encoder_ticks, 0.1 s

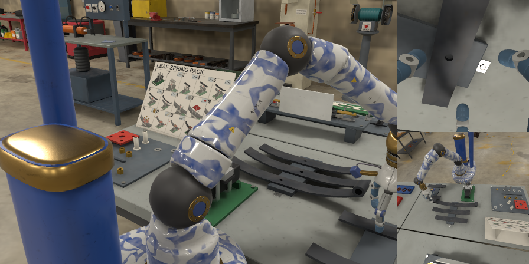R joints 13 41 -29 90 26 51 -40, 509 -282 909, 7 -2 -100, 98 -19 7, 94, tips 0 -55 147, 47 27 146, -48 27 147. Torso joints 529. Base. Camera -364 -373 1441, 73 57 -38, 61 -79 -2
2196,2519,1722,3072,2341,2632,1596,94,0,-55,147,47,27,146,-48,27,147,529,0,0,2048

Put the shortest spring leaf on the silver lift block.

2198,2533,1727,3077,2349,2614,1601,94,0,-55,147,48,27,146,-48,28,146,529,0,0,2048
